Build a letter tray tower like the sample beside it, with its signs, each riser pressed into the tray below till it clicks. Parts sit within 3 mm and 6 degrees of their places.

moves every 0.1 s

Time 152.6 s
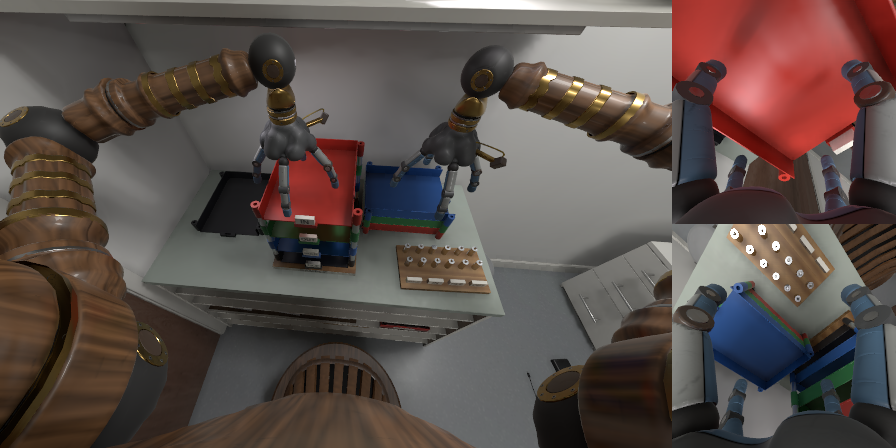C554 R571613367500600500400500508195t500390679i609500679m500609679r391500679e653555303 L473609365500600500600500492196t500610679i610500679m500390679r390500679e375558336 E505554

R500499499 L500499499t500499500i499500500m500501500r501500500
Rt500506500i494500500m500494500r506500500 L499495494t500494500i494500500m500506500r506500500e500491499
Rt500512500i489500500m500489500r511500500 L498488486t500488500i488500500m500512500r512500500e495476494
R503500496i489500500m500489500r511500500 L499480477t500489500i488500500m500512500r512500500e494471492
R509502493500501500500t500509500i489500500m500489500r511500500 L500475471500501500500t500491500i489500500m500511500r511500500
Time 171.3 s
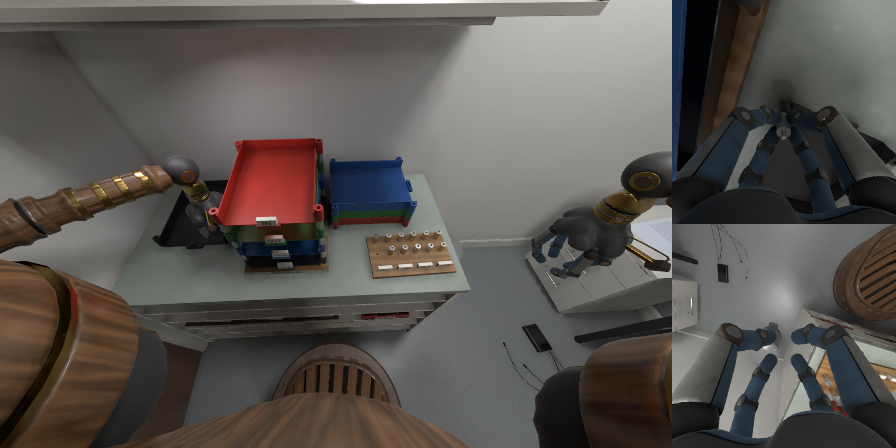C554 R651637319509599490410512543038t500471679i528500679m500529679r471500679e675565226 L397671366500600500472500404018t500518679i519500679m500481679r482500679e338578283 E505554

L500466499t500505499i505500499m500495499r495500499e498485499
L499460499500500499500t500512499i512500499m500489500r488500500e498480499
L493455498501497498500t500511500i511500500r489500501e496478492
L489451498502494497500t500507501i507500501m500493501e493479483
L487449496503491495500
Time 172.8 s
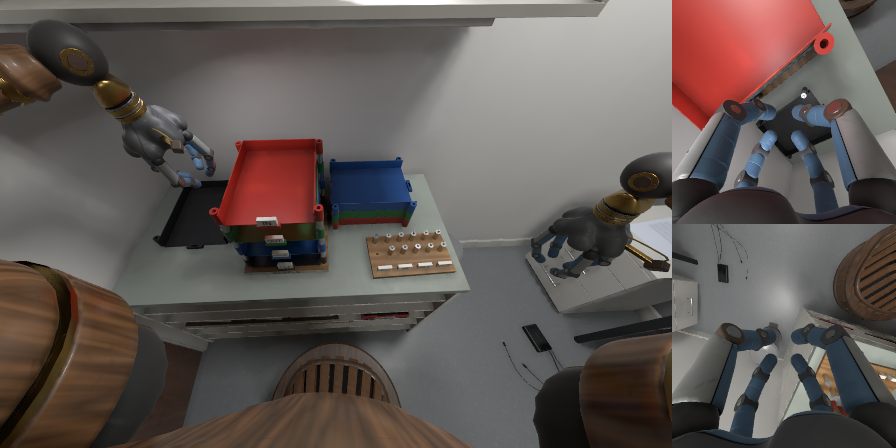C554 R651638319509599490410512543038t500471679i528500679m500529679r471500679e675566226 L411599363513598517517514403040t500530679i530500679m500470679r470500679e336544272 E505554

L548480496501496499500
L549483497501496499500
L550486497500496499500
L551488497500497499500
L551490498500497498500e524478536
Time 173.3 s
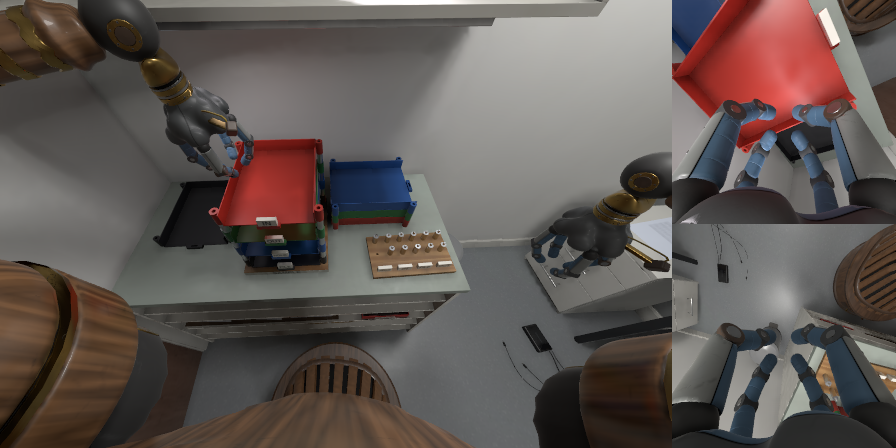C554 R651638319509599490410512543038t500471679i528500679m500529679r471500679e675566226 L439590362512598519525515404040t500530679i530500679m500470679r470500679e345531290 E505554

L551493499500497498500
L551495499500497498500
L551497499499497497500e527507546
L550499500499496496500e527514546
L550504501499496495500
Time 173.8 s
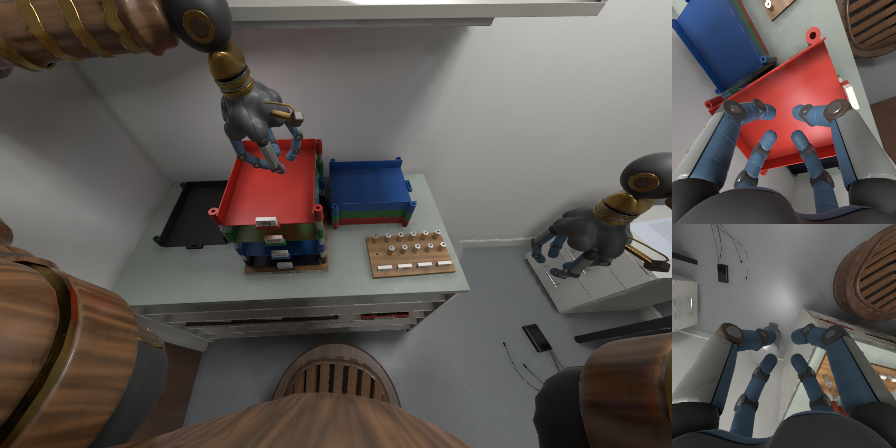C554 R651638319509599490410512543038t500471679i528500679m500529679r471500679e675566226 L468588363514597518532513406040t500530679i530500679m500470679r470500679e361526313 E505554

L550507501499496494500
L549510500498496493500
L547514501497496493500
L546518501497495493500
L545522501497494494500
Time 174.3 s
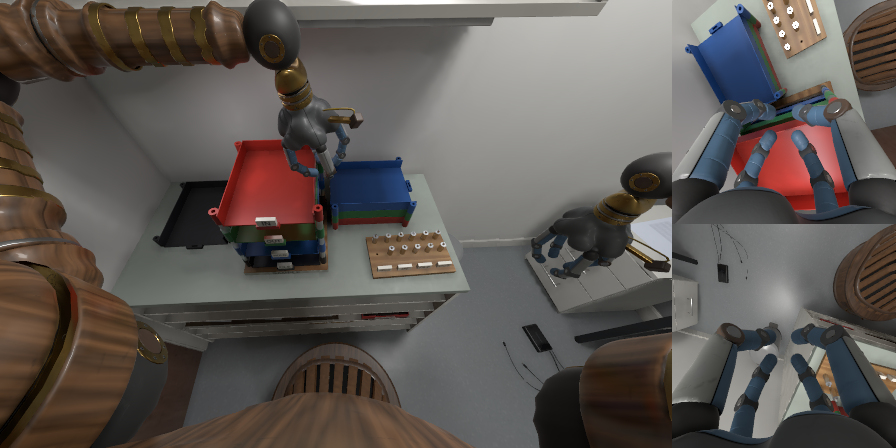C554 R650638319509599490410512543038t500471679i528500679m500529679r471500679e675566226 L496595363523596515542504409040t500530679i530500679m500470679r470500679e378528331 E505554

L542527501497494494500
L539531499496495495500
L535535497495494496500
L533538496495494498500
L530541495495494500500
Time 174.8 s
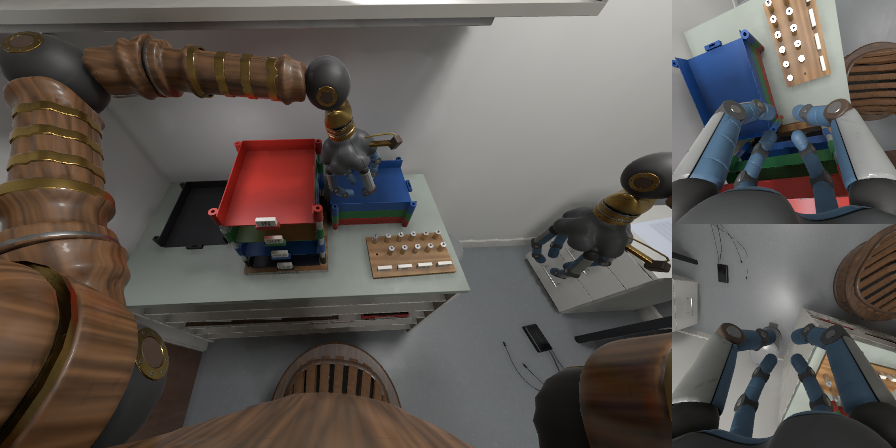C554 R650638319509599490410512543038t500471679i528500679m500529679r471500679e674566225 L519613363527596509552493415040t500530679i530500679m500470679r470500679e396538345 E505554

L528543494495493502500
L525544492495493503500
L524544491496494504500
L523544490496493505500
L523544489496493506500
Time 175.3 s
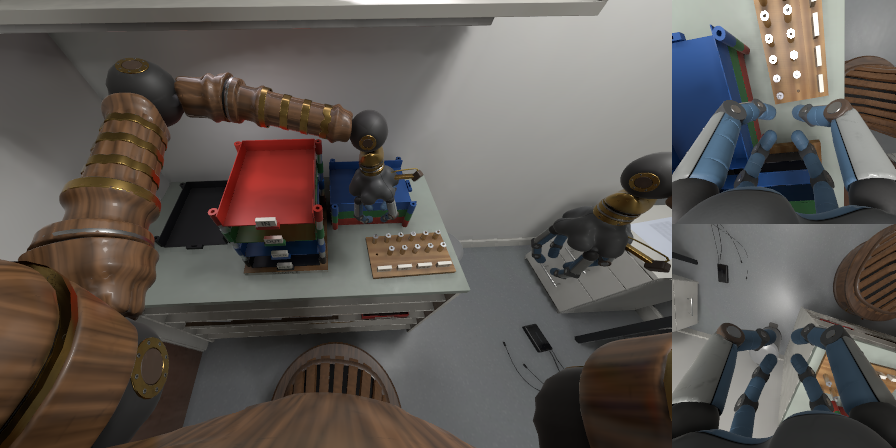C554 R650638319509599490410512543038t500471679i528500679m500529679r471500679e674565225 L534638359519598502564490424040t500530679i530500679m500470679r470500679e418548355 E505554

L524544488497493507500
L525543488498493508500
L525540488499493508500
L524536488500494507500
L519527490500495505500
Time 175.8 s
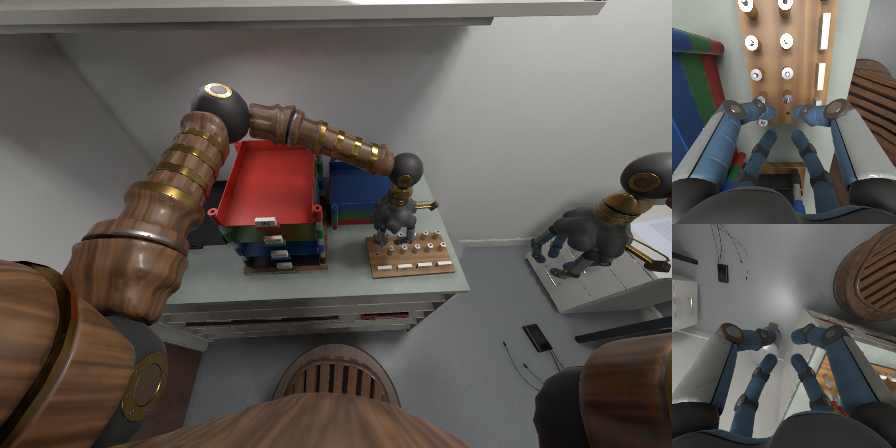C554 R650638319509599490410512543038t500471679i528500679m500529679r471500679e674565225 L547662352504600499574496433040t500530679i530500679m500470679r470500679e445560359 E505554

L513517493500497504500
L506507496501498502500
hold
hold
hold
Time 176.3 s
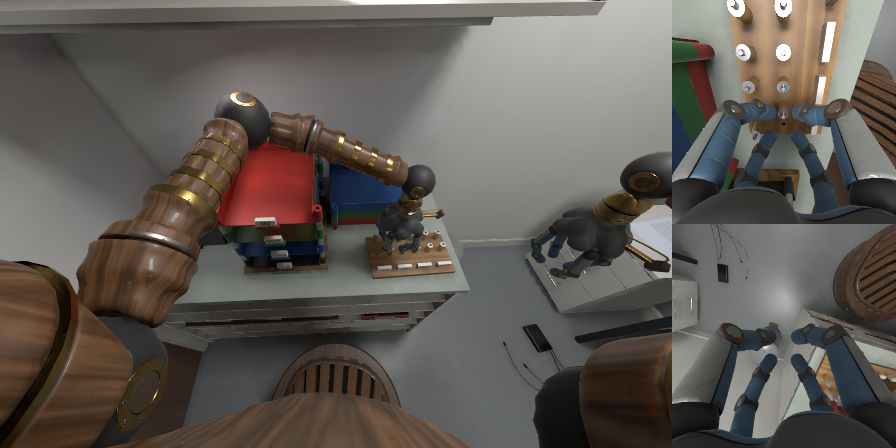C554 R650638319509599490410512543038t500471679i528500679m500529679r471500679e674565226 L551667351500600500577500436040t500530679i530500679m500470679r470500679e452562358 E505554

hold
hold
hold
hold
L498504499
L497511500500501500500
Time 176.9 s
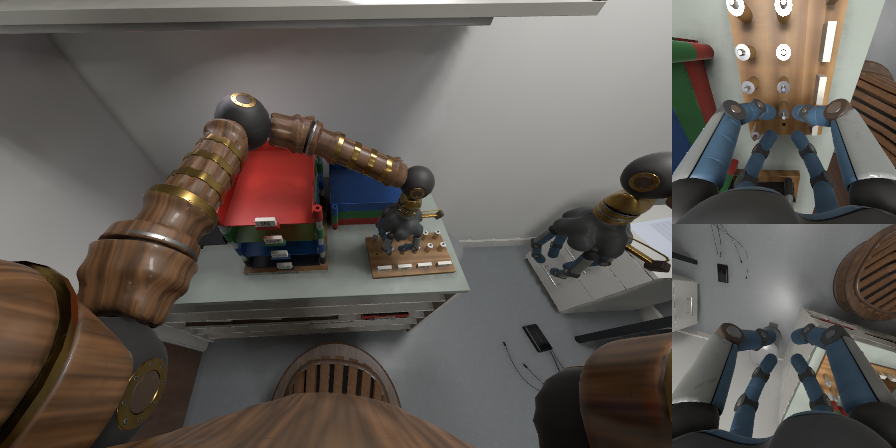C554 R650638319509599490410512543038t500471679i528500679m500529679r471500679e674565226 L551668351500600500576500436040t500530679i530500679m500470679r470500679e452563359 E505554

L498519500
L499523499
L499522499
L499518499
L499510498
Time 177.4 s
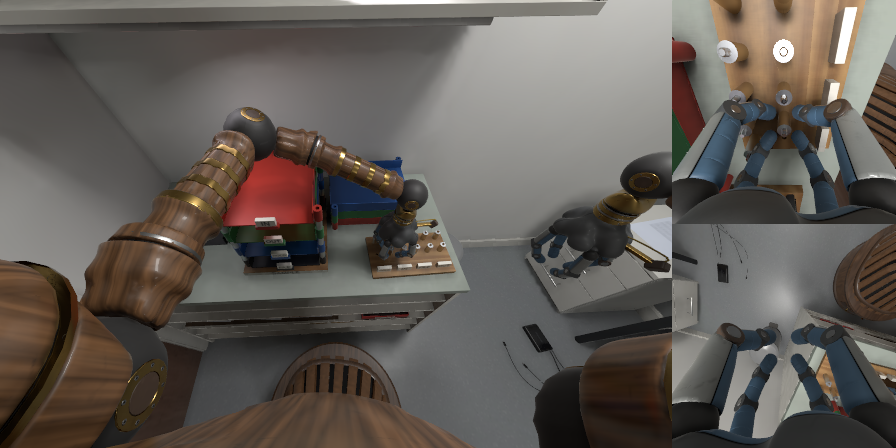C554 R650638319509599490410512543038t500471679i528500679m500529679r471500679e674565225 L551679351500600499576500435040t500530679i530500679m500470679r470500679e454570358 E505554

hold
hold
Lt500497500i497500500m500503500r502500500
Lt500491500i492500500m500509500r508500500
Lt500488500i488500500m500512500r511500500
Lt500488500i487500500m500513500r512500500
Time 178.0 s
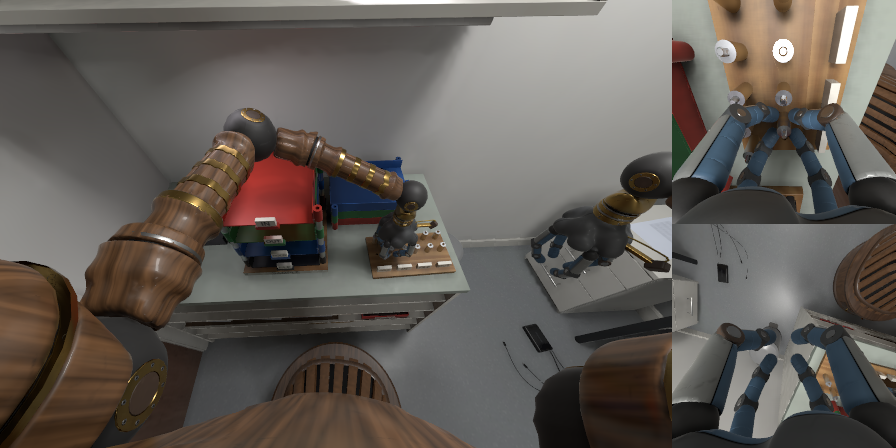C554 R650638319509599490410512543038t500471679i528500679m500529679r471500679e674565225 L551679351500600500576500435022t500520679i522500679m500479680r477500679e454570358 E505554

Lt500497499i495500498m500505498r505500498
Lt500490494i485500491m500516491r515500492
Lt500482488i474500482m500526482r524500484
Lt500480488i472500482m501528482r526500484
L499497499t500485491i478500487m501522486r520500488
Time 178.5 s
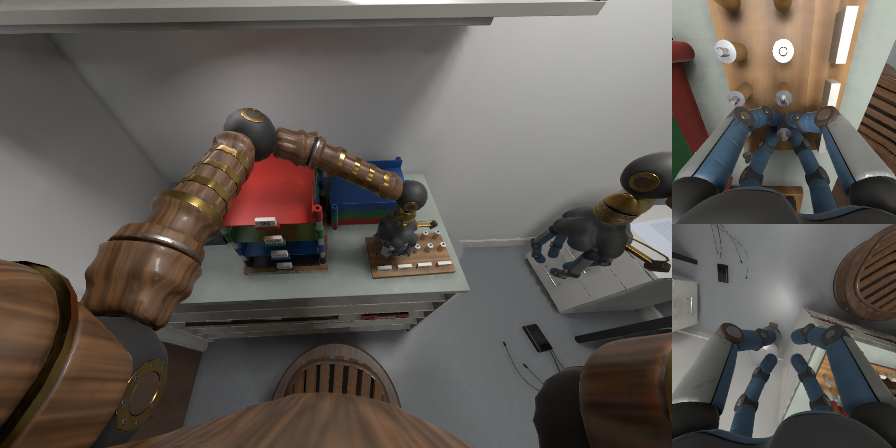C554 R650638319509599490410512543038t500471679i528500679m500529679r471500679e674565225 L551679351500600500576500435013t500516677i517500677m500484678r484500677e454570358 E505554

L499488499m501522487
L499478499
L499469499
L498463499500500499500
L493456500500499497500t500484491i477500486m501523486r521500488
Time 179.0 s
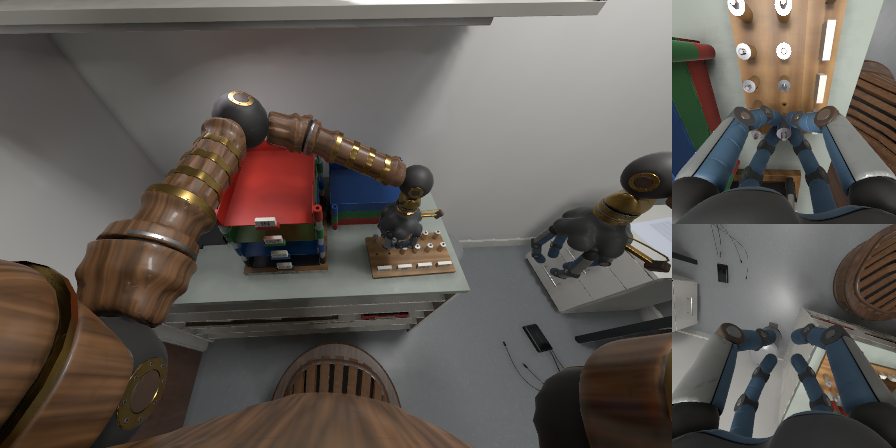C554 R650638319509599490410512543038t500471679i528500679m500529679r471500679e674565225 L550664351501600500576499435013t500516677i517500677m500484678r484500677e451562359 E505554

L486452501499499496500
L477453502498499493500t500482489i474500483m501527483r524500485
L470455503497498491500t500479487i471500481m501530480r527500482
L466457504498498491500t500478486i469500479m501531478r528500480
L465459504498498491500i470500479
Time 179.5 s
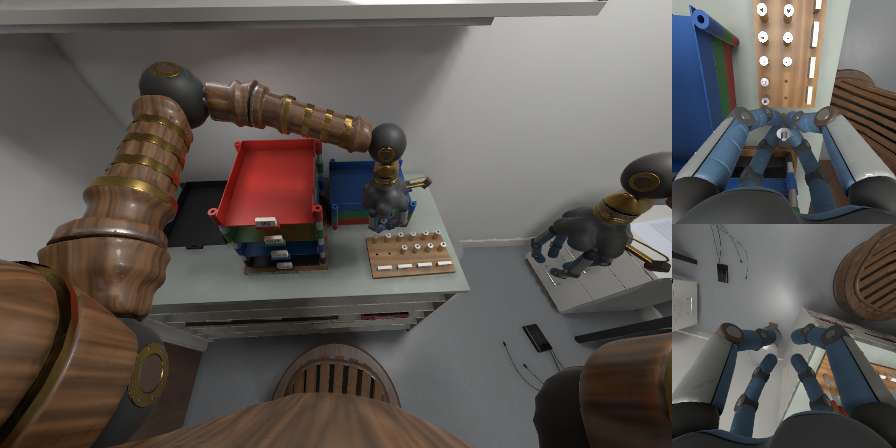C554 R650638319509599490410512543038t500471679i528500679m500529679r471500679e674566225 L537639353516599498577486438013t500516678i517500677m500484678r484500677e426550357 E505554

L465460503498497492500
L465461504499498493500
L465460504500498495500
L465460504501498497500
L465460503502498499500
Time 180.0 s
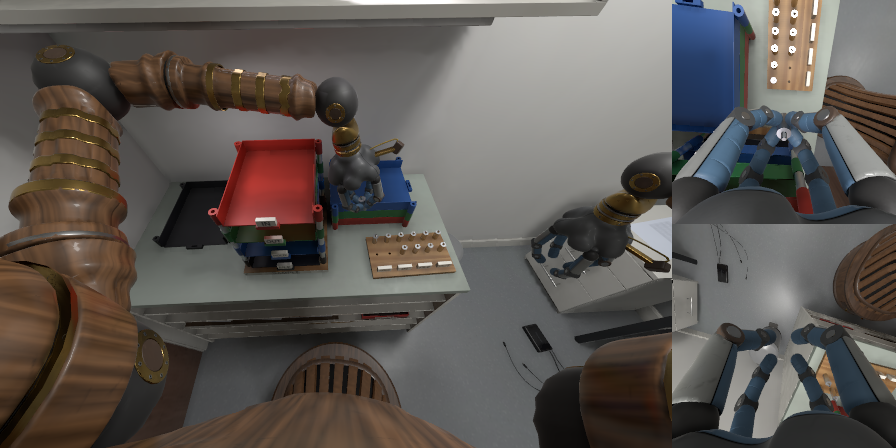C554 R650638319508599490410512543038t500471679i528500679m500529679r471500679e674566225 L518617355527596500578479441013t500516678i517500677m500484678r484500677e398541347 E505554

L465460503503498502500
L464461502504499504500
L463462502504499505500
L461465503505499506500
L458468503506499507500e478490481
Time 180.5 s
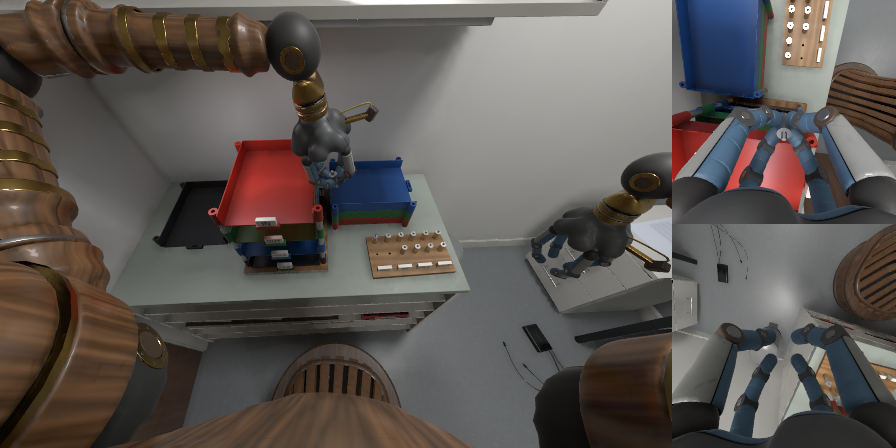C554 R650638319508599490410512543038t500471679i528500679m500529679r471500679e674566225 L497596357519598510580490441013t500516678i517500677m500484678r484500677e383526334 E505554

L455472503506499506500r528501481e475504483
L452477504506500506500e473500478
L450482504506500505500
L449485504506500504500
L448489504506500504500
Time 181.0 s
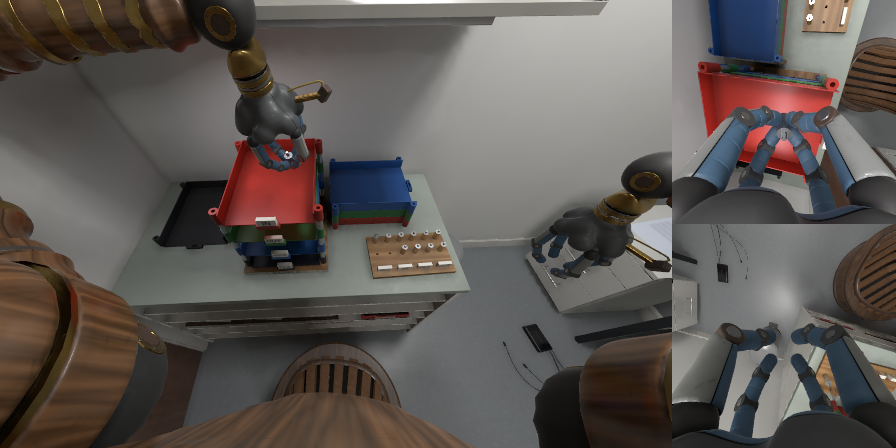C554 R650638319509599490410512543038t500471679i528500679m500529679r471500679e675566226 L471585360511597522581504441013t500516678i517500677m500484678r484500677e365526318 E505554

L448492505506500503500
L447496506505500502500
L447499506505500501500
L447501507505500501500
L448504508504500501500t500480487i473501482m501528481r524501484
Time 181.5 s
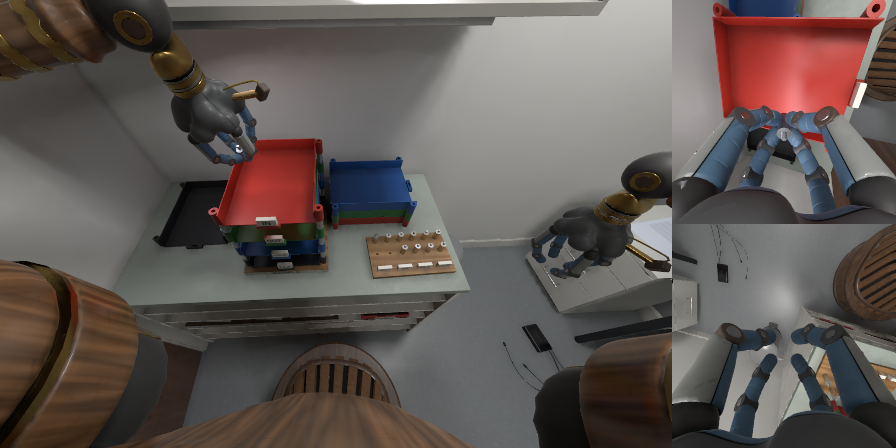C554 R651638319509599490410512543038t500471679i528500679m500529679r471500679e675566226 L442584364509595531580512441013t500516678i517500677m500484678r484500677e347534296 E505554

L449508510504500500500t500484490i478501487m501523486r520501488
L450512512504500499500t500481488i475501484m501526483r523501485
L452516515504500499500t500483490i478501487m501523486r520501488
L455520517504500499500t500481488i474501484m501527483r523501485
L460524520503500499500t500479487i471501481m501529480r526501483
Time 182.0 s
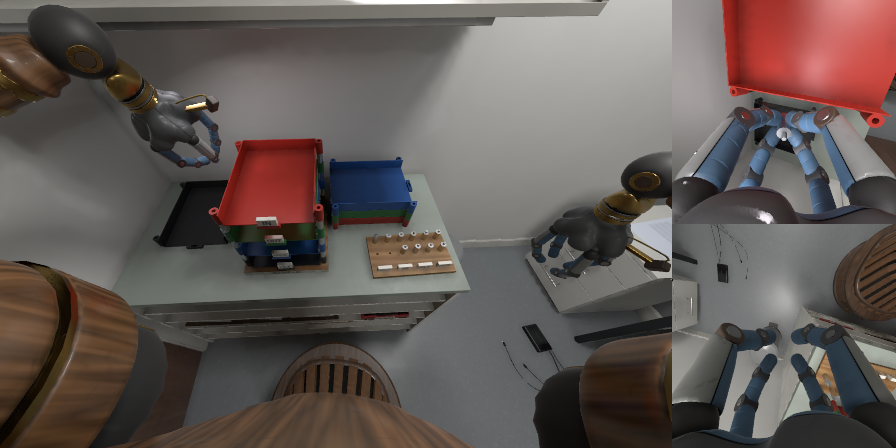C554 R651638319509599490410512543038t500471679i528500679m500529679r471500679e675566226 L416593373511592537580514442013t500516678i517500678m500484678r484500677e336551277 E505554

L465528524503499499500t500478485i470500479m501531478r527501481
L470532528502499499500
L474533530500499499500
L479533532499499499500i470501480
L483533535498500499500
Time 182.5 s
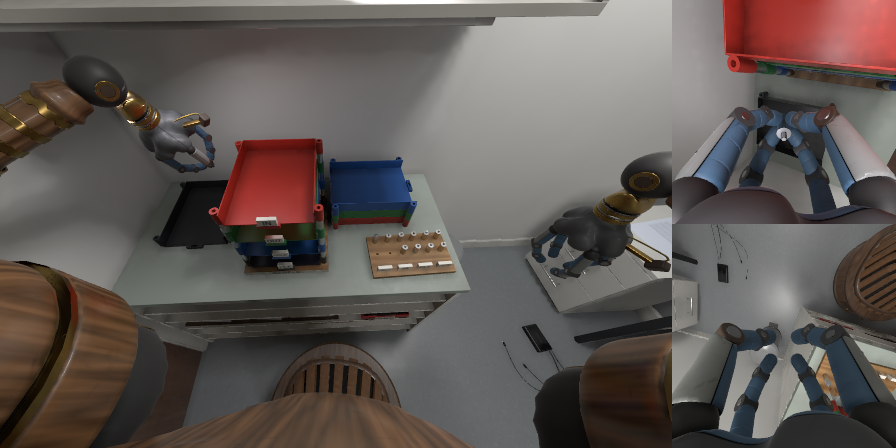C554 R651638319509599490410512543038t500471679i528500679m500529679r471500679e675566226 L401611389514592537581511442013t500516677i516500678m500484678r484500677e335565276 E505554

L485532537496500499500
L487531539494500500500
L489528542493500501500
L490527544492500501500
L492527544492500502500
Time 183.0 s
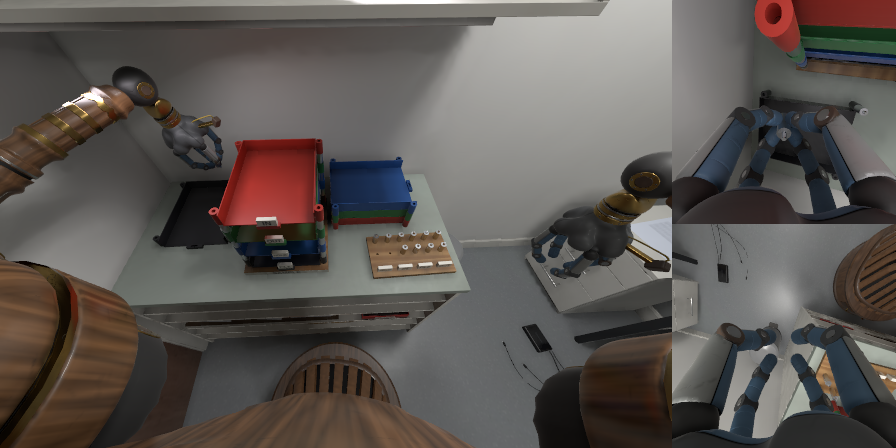C554 R651638319509599490410512543038t500471679i528500679m500529679r471500679e675566226 L393629412515596523580502441013t500516677i516500678m500484678r484500677e342570296 E505554

L493528543491501503500
L495530541491502504500
L498533539491502505500
L501537535492502506500
L503540530494502506500
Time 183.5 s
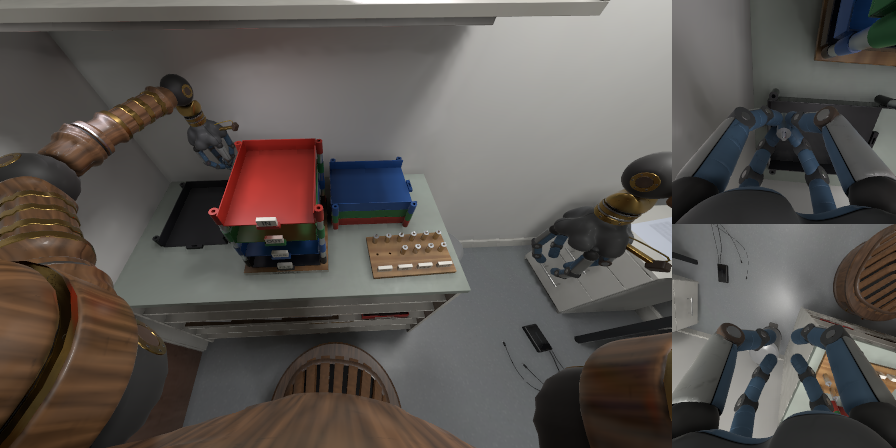C554 R651638319509599490410512543038t500471679i528500679m500529679r471500679e675565225 L390648432509599505578496437013t500516677i517500678m500484678r484500677e362573323 E505554

L505541523496503506500
L506539517497503506500
L506530510499502505500
L505519505500502504500r527502482
L503508502
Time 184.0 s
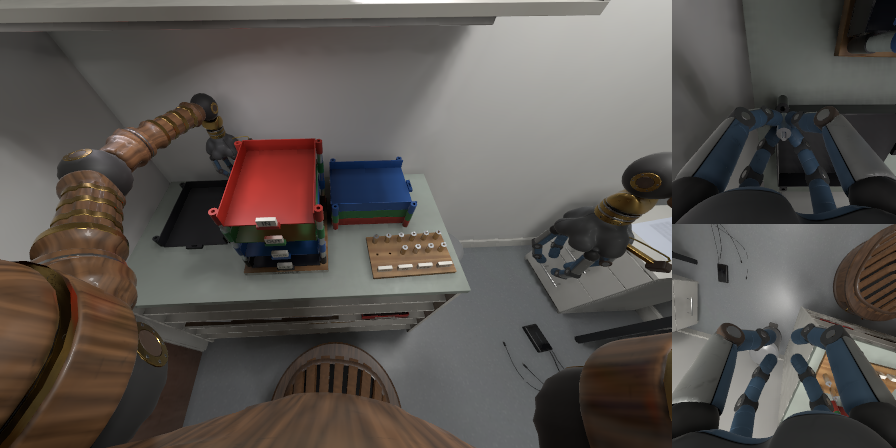C554 R651638318509599490410512543038t500471679i528500679m500529679r471500679e675565225 L391666439501600499575499434013t500516677i517500678m500484678r484500677e377580336 E505554

L502501500501500501500t500480487i473501482m502528481r524502484
Lt500484491i479501488m502522487r518502490
hold
hold
Li479501487r518502489
hold
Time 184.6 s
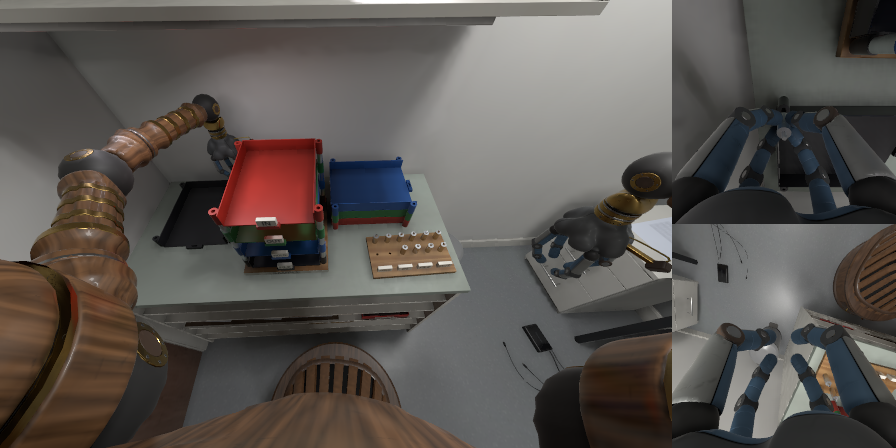C554 R651638319509599490410512543038t500471679i528500679m500529679r471500679e675565225 L392666439500600500575500434013t500517678i517501678m500484678r484500677e377580336 E505554

L501499499
hold
hold
hold
L498502499
L498505500
